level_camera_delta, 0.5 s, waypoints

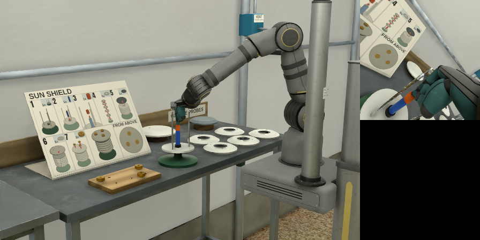R -6 369 1593, -11 95 28, -32 -30 90, 0, tips 17 37 68, 15 38 104, 5 37 62. Base. Camera 1355, 0 22 98, 100 0 0

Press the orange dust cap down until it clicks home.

R500498500500500499500t500501500i499503500m500500500 B500500500
